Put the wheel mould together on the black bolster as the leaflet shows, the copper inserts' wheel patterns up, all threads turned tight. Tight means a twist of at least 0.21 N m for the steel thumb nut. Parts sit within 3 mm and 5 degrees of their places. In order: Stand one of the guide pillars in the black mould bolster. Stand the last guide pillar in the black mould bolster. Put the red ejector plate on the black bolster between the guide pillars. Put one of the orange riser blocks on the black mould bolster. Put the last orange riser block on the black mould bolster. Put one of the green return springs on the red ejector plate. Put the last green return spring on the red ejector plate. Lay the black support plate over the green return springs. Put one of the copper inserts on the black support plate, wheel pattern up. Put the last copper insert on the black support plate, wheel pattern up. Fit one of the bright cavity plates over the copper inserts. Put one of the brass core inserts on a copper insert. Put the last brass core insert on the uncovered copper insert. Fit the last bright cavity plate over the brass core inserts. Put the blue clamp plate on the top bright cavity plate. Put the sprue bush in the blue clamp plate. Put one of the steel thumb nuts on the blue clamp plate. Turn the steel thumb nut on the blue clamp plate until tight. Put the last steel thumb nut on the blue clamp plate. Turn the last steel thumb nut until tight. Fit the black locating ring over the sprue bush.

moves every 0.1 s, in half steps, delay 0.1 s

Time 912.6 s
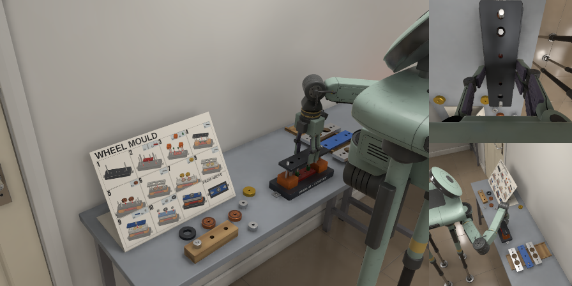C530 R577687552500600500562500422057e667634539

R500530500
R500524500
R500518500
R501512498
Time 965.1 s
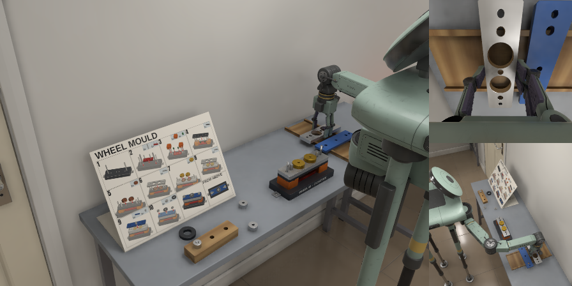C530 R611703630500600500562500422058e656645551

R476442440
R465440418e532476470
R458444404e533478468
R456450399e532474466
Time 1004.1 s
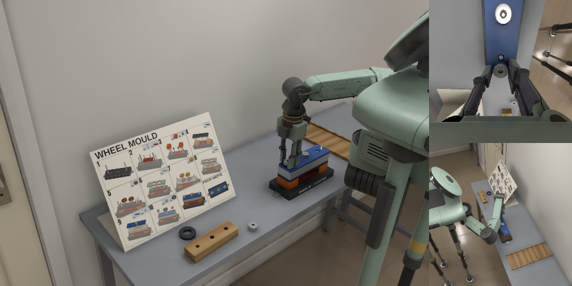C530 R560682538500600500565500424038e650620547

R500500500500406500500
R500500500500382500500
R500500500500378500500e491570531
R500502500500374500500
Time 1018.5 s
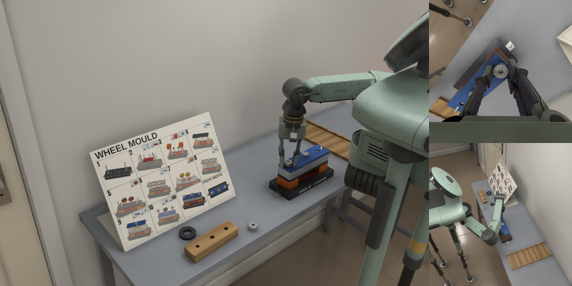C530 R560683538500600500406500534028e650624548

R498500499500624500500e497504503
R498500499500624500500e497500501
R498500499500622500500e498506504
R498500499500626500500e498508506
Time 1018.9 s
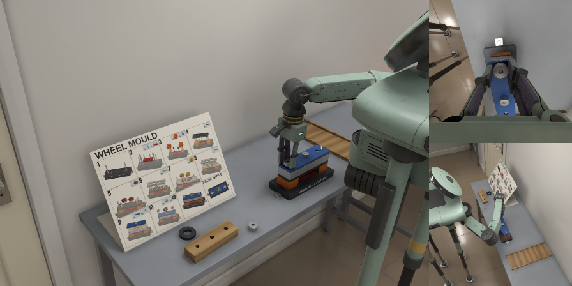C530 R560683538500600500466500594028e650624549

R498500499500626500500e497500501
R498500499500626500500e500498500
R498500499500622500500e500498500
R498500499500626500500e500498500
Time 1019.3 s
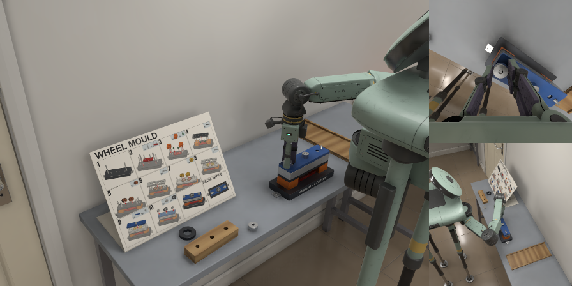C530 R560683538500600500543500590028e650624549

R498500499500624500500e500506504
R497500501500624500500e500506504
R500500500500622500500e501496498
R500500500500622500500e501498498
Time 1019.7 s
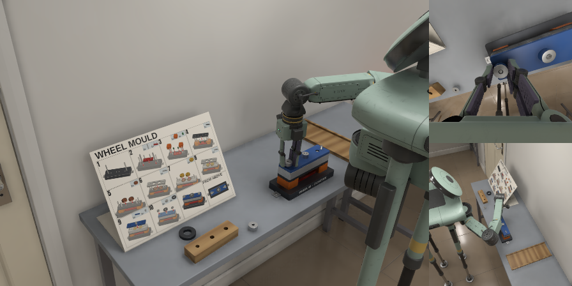C530 R560683538500600500597500523028e650625549

R500500500500624500500e501498498
R500500500500626500500e500498500
R500500500500618500510
R500500500500578500500e501476487
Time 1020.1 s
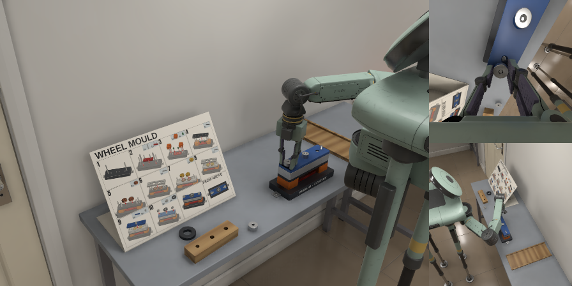C530 R560683538500600500573500432028e650622548

R500500500500524500500
R497500501500456500500
R500500500500404500500
R500500500500378500500e493566532
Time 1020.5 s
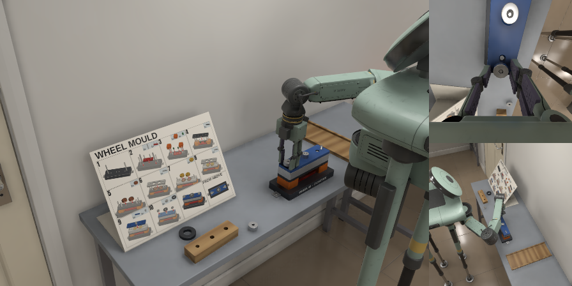C530 R560683538500600500585500448038e649625550

R500500500500376500500
R498500499500374500500
R501500498500374500500e492534514
R500500500502376501500e498516506
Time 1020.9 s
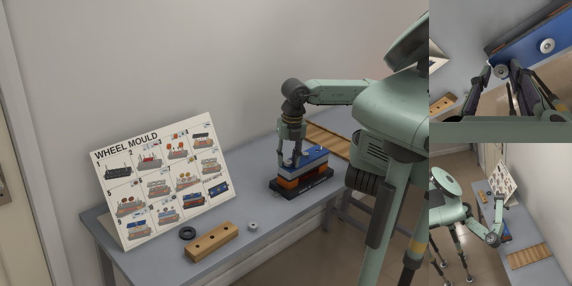C530 R560683538500600500594500533038e648637555

R502500501502374501500e498502499
R500502500500376500500e502492496
R500500500500376500500e500502500
R501500498500376500500e501496498
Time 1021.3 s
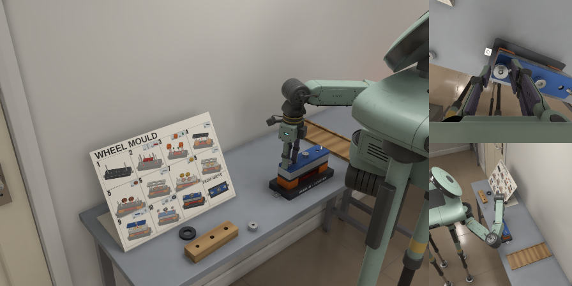C530 R560683538500600500534500594038e648637555

R501500498500374500500e497504501
R502500501500376500500e501498498
R500500500500376500500e500500500
R500500500500374500500e500498500
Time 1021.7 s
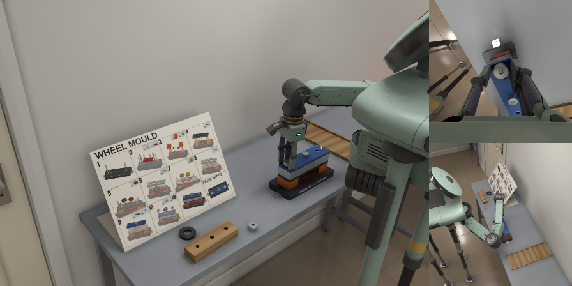C530 R560683538500600500447500585038e648637555

R500500500500376500500e501496498
R501500503500376500500e501496498
R502500501500378500500e497504501
R500500500500376500500e500498500
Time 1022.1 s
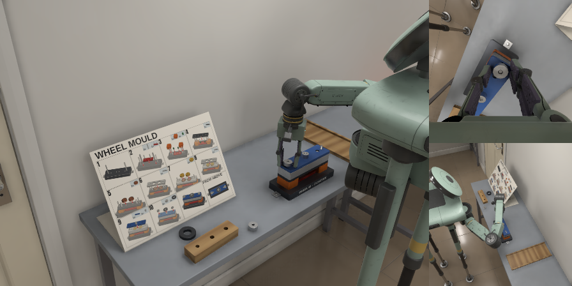C530 R560683538500600500401500513038e648637555

R500500500500374500500e497506503
R499500502500374500500e500498500
R497500501500378500500e499500502
R500500500500376500500e500500500
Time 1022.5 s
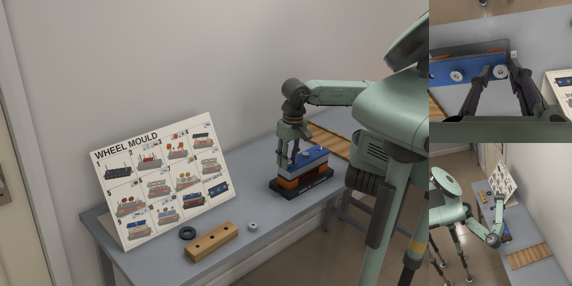C530 R560683538500600500421500439038e648637555

R500500500500384500462
R500500500500426500500e494522508
R500500500500468500500
R500500500
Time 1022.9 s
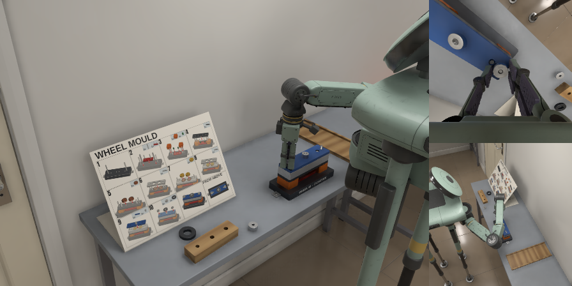C530 R560683538500600500476500403029e647640556

hold
hold
hold
hold
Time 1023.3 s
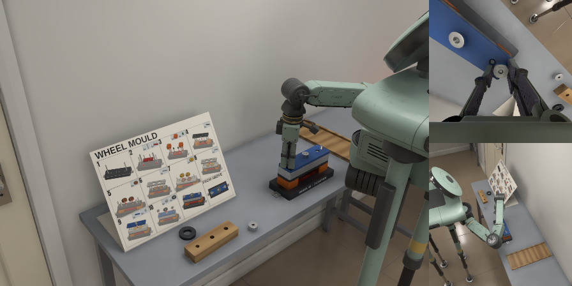C530 R560683538500600500477500403028e647640556

R500500500500546500500
R500500500500590500500
R501500498500612500500e515442476
R501500498500614500500
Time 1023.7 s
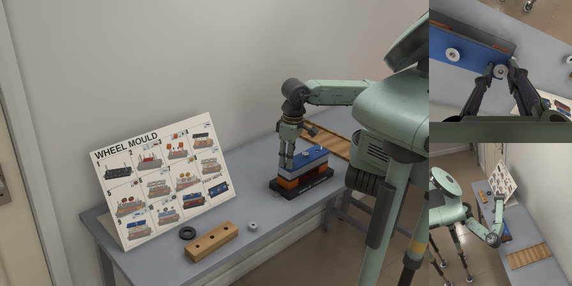C530 R560683538500600500432500427028e649633553

R501500498500614500500
R501500498500616500500e506460481
R499500497500614500500e502476490
R499500497500614500500e498496499
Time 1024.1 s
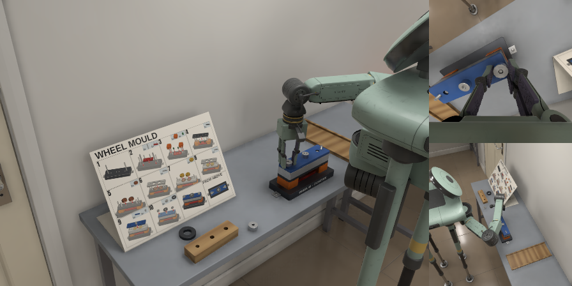C530 R560683538500600500400500499028e650625549

R499500497500614500500e498498499
R498500499500614500500e497502501
R498500499500616500500e498504504
R498500499500612500500e497498501
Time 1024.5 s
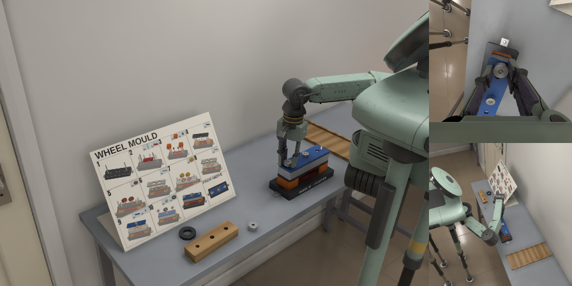C530 R560683538500600500432500573028e650625549

R498500499500612500500e499502502
R498500499500614500500e500498500
R498500499499616502500e500502500
R498500499499612502500e500502500
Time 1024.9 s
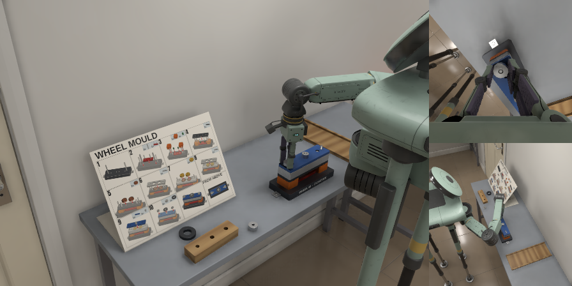C530 R560683538500600500505500600028e650624549

R497500501500616500500e498496499
R497500501500614500500e497502503
R497500501500614500500e499500502
R497500501500610500500e499502502
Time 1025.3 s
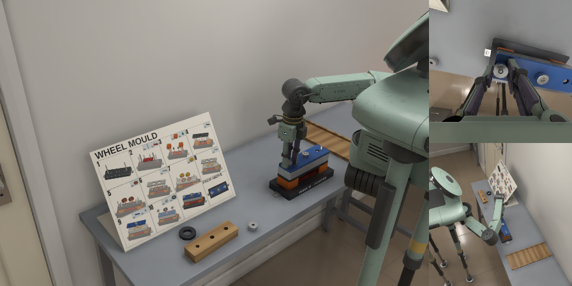C530 R560683538500600500577500564028e650624549

R497500501500594500500e501496498
R497500501500580500500e499510506
R497500501500572500500
R499500502502568501500e502490494
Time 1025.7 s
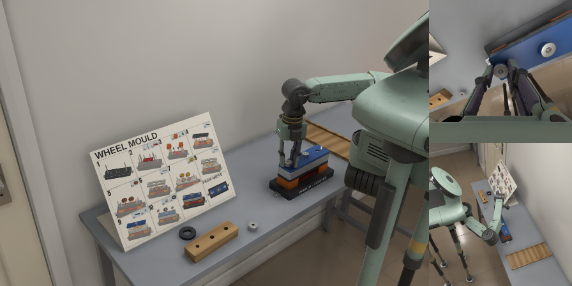C530 R560683538500600500600500508028e650624549

R499500502502568501500e501508503
R499500502500564500500
R500500500500542500500
R498500499
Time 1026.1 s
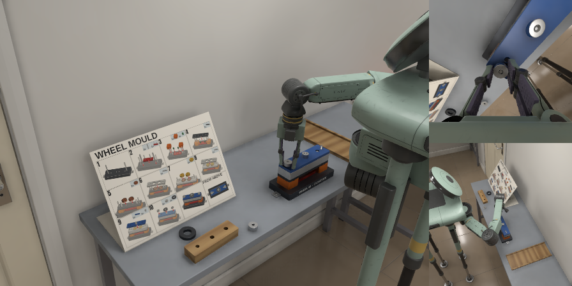C530 R560683538500600500595500468028e650624549

hold
hold
R498500499499520502500e501508503
R498500499499540502500e501522509
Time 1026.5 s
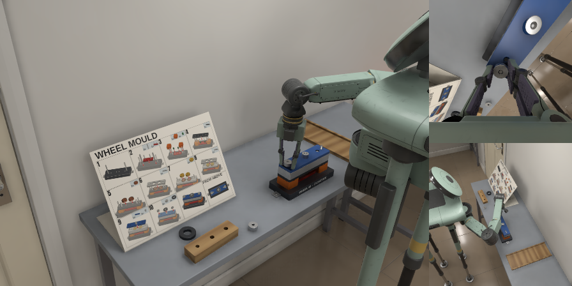C530 R560683538500600501593500463028e650624549

R498500499500548500500
R498500499500546500500e499494497
R498500499499530502500
hold
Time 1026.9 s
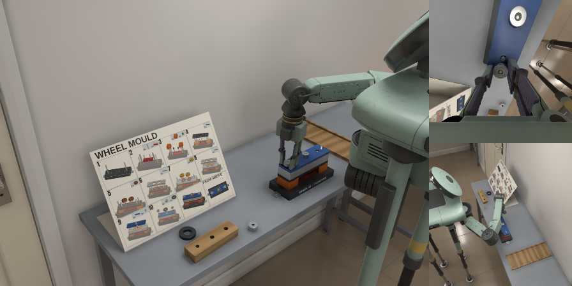C530 R560683538500600501578500438028e650624549

hold
R498500499500502500510
R498500499500502500500
hold
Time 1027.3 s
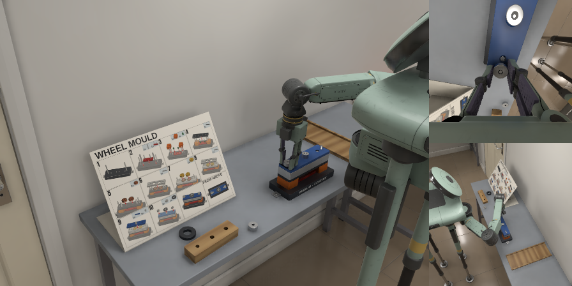C530 R560683538500600500577500437031e650624549

hold
hold
hold
R500480500
R497460497500496500500
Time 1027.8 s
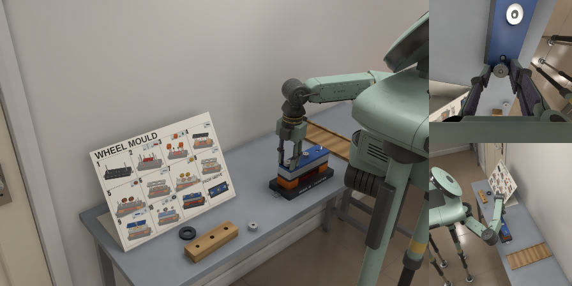C530 R560683538500600500577500436038e650623549

R487456479500472500500
R474468459500444500500
R464488448500424500500
R463506443500418500500
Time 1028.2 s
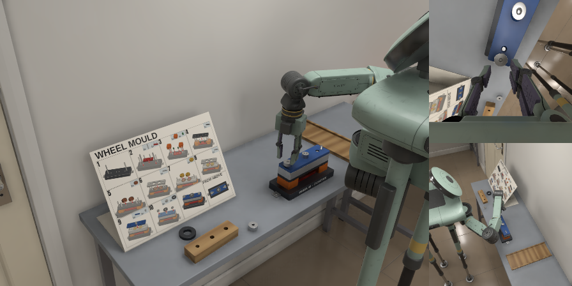C530 R556675532500600501591500459038e643623552

R463516443498416499500e428532546
R466520446500416500503e425536542
R468522452500416500500
R468522452500414500500
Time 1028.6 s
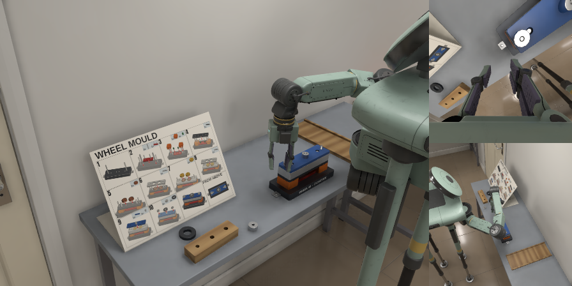C530 R549678521500600501598500518040e628629561

R470522453498414499500
R472522453500416500500
R471522455499418502500e425538518
R469522454499418502500e422540515
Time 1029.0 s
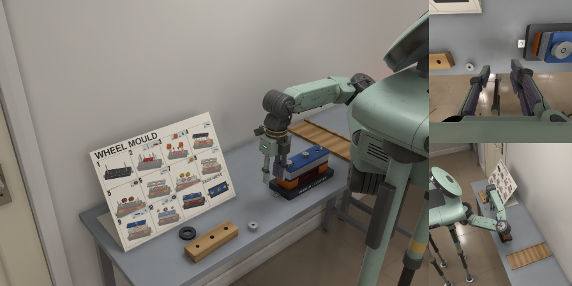C530 R544683513500600500575499566041e616633564

R469524454498416499500
R471526455500416500500
R472528453500418500500
R472530453499418502500
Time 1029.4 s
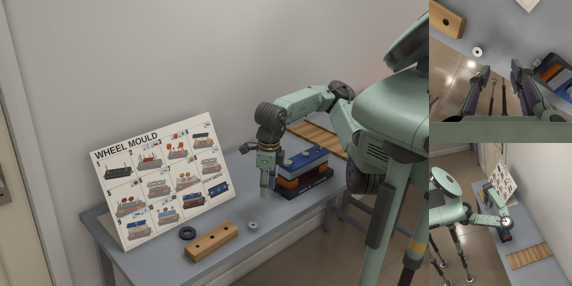C530 R536688502500600500517500599041e595642567

R471534455499420502500
R474536459499426502500e436540492
R478540465500436500500
R481540472500446500500
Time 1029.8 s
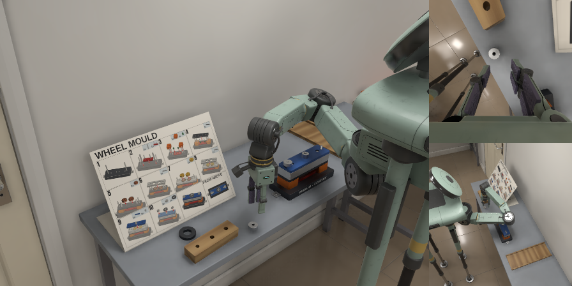C530 R531696493500600500462500592041e581650565

R488538482500458500500
R494532489499470502500
R499520497499484502500
R500506500
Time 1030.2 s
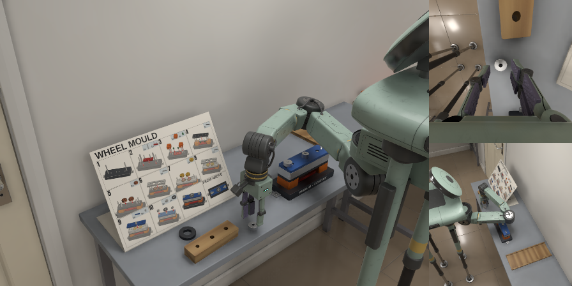C530 R529703489500600500438500579041e578654564

hold
R500500500500500500500
hold
R500502500
R499512502
R499524502
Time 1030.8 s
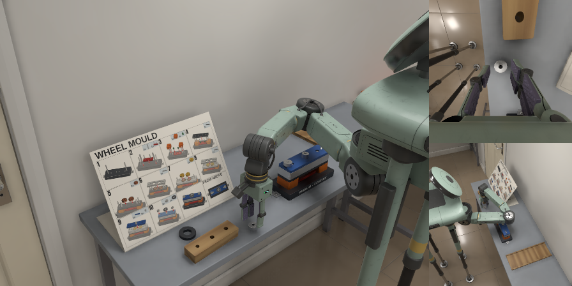C530 R529704489500600500437500578041e578654564

R499530502
R500524500
R500514500
hold
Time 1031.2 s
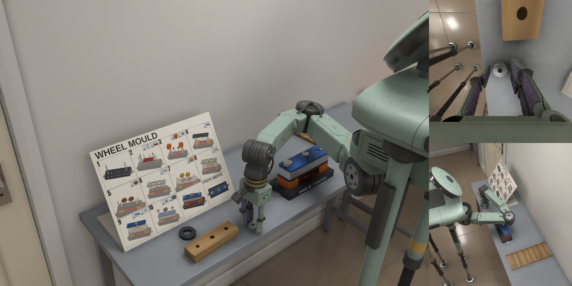C530 R528709490500600500437500578041e579657565

hold
R500500500500500500479
hold
hold
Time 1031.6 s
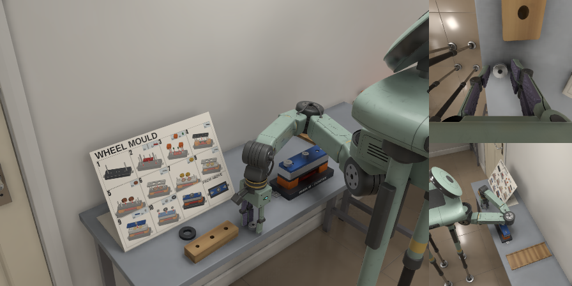C530 R528709490500600500437500578038e579657565

hold
hold
hold
hold
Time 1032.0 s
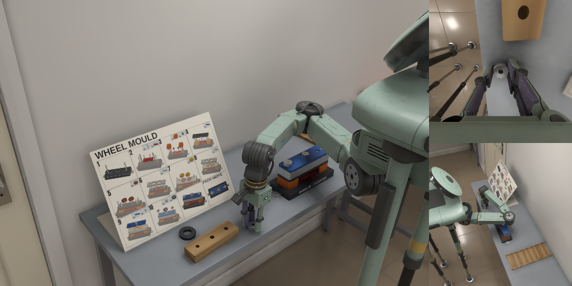C530 R528709490500600500437500578028e579657565

hold
R500502500500500500490
hold
hold
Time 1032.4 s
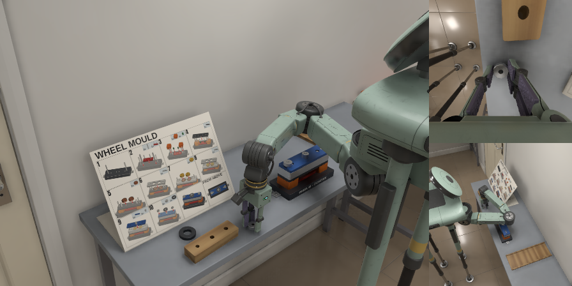C530 R528709490500600500437500578028e579657565

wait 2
R500480500
R501456503500498500500
R508430517500490500500e522450505
R516420533500482500500e548438510
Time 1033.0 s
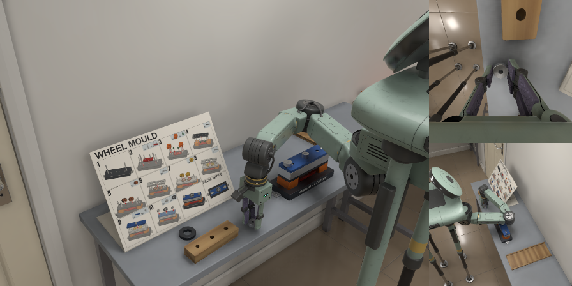C530 R529703490500600500436500577028e580652565

R530424558500470500500e586436513
R541440576501462498500e614452514
R547452588501458498500e629462507
R550458593501454498500e634464496
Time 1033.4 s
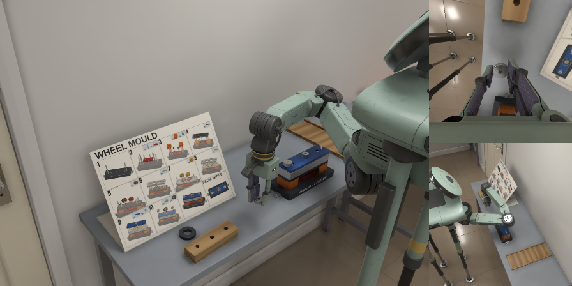C530 R536689503499600500421499561028e602641567

R552460592501450498500e629474488
R557460592501448498500e629472477
R562462589501446498500e627464463
R563464586501446498500e619464455
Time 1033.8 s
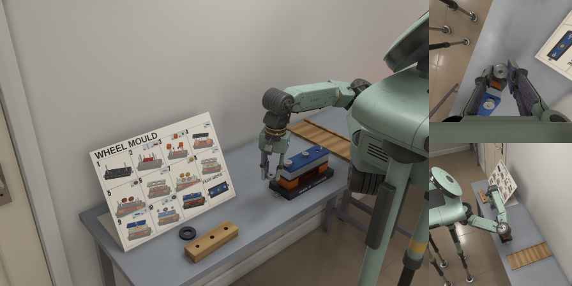C530 R547680522500600499404500529028e629635562

R567464583500444500500e610478451
R570462580500444500500e602474444
R574462577501446498500e592480443
R577462574503446499500e582480439
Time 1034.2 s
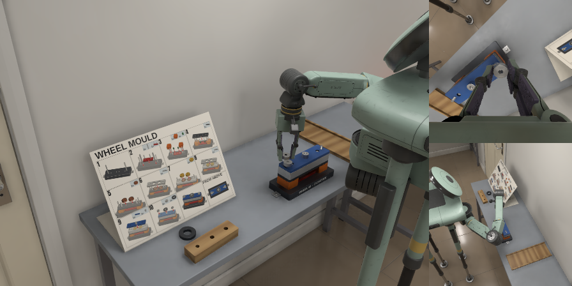C530 R561673539500600499400499490028e651631551

R579464569503448499500e576478434
R583464566501450498500e567478435
R584468564501454498500e560474432
R585474565501456498500e552486440
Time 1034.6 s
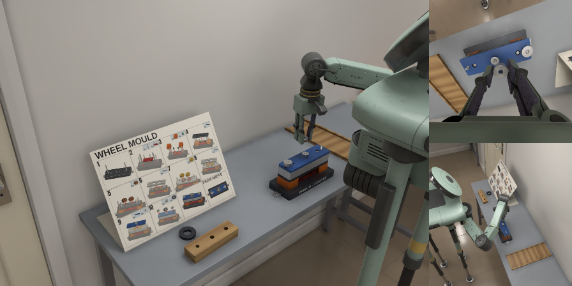C530 R578665553500600499411499455028e666627537

R583496561503460499500e546512454
R567524552500468500500e538514462
R539552532501482498500e526514474
R515568511501492498500e515520489
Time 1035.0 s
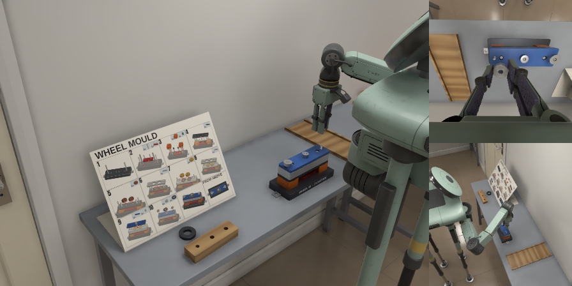C530 R594666565500600499425499434028e674629528

R500564500
R498548499
R498524499
R498508499
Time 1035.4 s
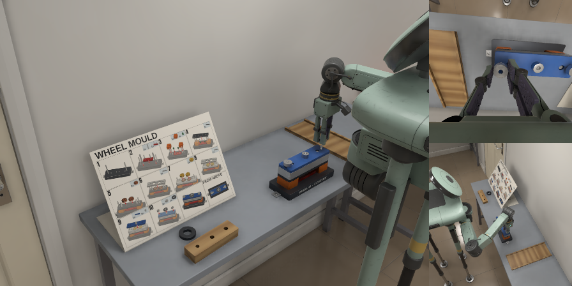C530 R595678565501600500426500433028e675633529

hold
R500500500
hold
R502504501
R502508501
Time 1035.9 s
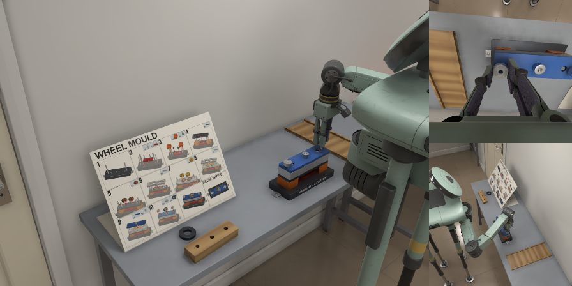C530 R595678565500600500426500433028e675633529

R500510500
R500510500
R500510500
R500510500
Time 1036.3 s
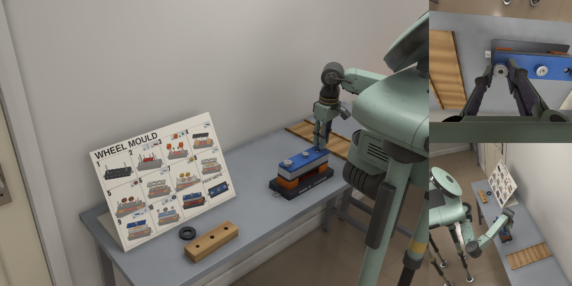C530 R595681566500600500426500433028e676635529

R500510500
R500508500
hold
R500502500
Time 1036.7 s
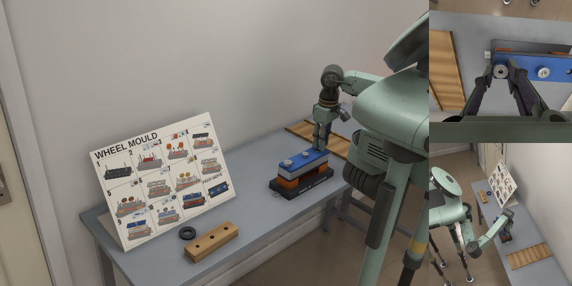C530 R595682565500600500426500433028e676635529

hold
hold
R500500500
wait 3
R500500500500550500505
R500502500502600501500
R500502500502624501500e497448477
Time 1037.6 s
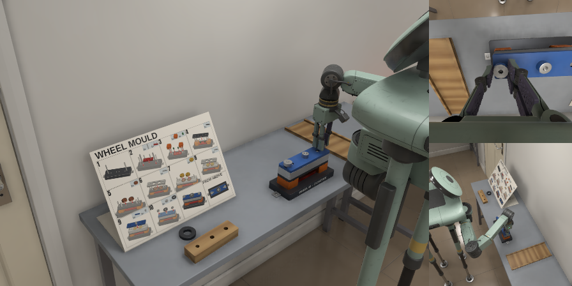C530 R595682565500600500408500461028e676632527

R500502500500624500500
R500502500500624500500e495468487
R500502500500626500500e497480492
R498502499500626500500e500500500
